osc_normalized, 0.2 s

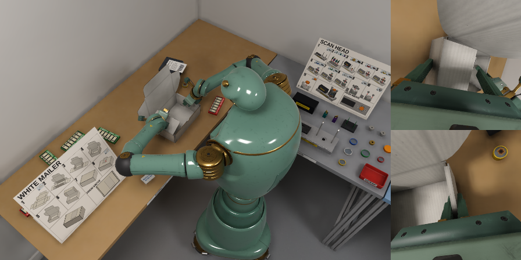R 505 -157 901, 51 5 -86, 9 -100 0, 9. L 490 49 954, 38 -54 -75, 6 -79 60, 105. Base. Camera -291 766 2301, 37 -46 -81, -78 -62 0

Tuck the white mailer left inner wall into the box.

[0.000, 0.000, 0.000, 0.000, 0.000, 0.000, 1.00, 0.006, 0.016, 0.035, -0.149, 0.004, -0.021, -0.96, 0.000, 0.000, 0.000]
